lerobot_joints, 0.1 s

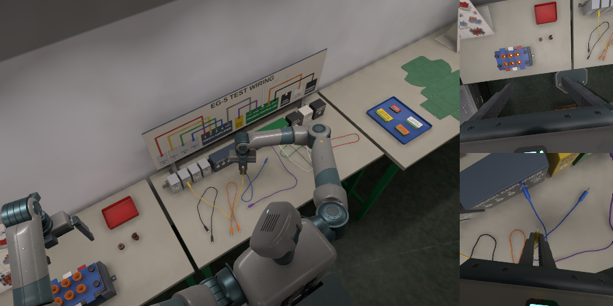R joints 79 40 -90 102 81 -86 96, 598 -211 92, -1 0 -100, -55 -83 1, 11. L joints 0 125 18 91 126 -104 11, 428 551 542, 0 0 -100, 0 -100 0, 128. Torso joints 787. Base. Camera -138 263 1513, 50 -28 -82, -53 -85 -4
{"right_j1.pos": 79.0, "right_j2.pos": 40.3, "right_j3.pos": -89.6, "right_j4.pos": 102.1, "right_j5.pos": 80.6, "right_j6.pos": -85.5, "right_j7.pos": 95.7, "right_grip.pos": 8, "left_j1.pos": 0.0, "left_j2.pos": 124.8, "left_j3.pos": 17.5, "left_j4.pos": 91.0, "left_j5.pos": 126.2, "left_j6.pos": -103.6, "left_j7.pos": 11.1, "left_grip.pos": 100, "t1.pos": 786.8, "forward.pos": 0.0, "left.pos": 0.0, "turn_left.pos": 0.0}

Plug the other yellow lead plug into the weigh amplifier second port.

{"right_j1.pos": 79.5, "right_j2.pos": 32.2, "right_j3.pos": -90.4, "right_j4.pos": 89.6, "right_j5.pos": 80.8, "right_j6.pos": -83.9, "right_j7.pos": 71.6, "right_grip.pos": 0, "left_j1.pos": 0.0, "left_j2.pos": 124.7, "left_j3.pos": 17.5, "left_j4.pos": 91.0, "left_j5.pos": 126.2, "left_j6.pos": -103.6, "left_j7.pos": 11.1, "left_grip.pos": 100, "t1.pos": 787.1, "forward.pos": -0.2, "left.pos": 0.0, "turn_left.pos": 0.0}
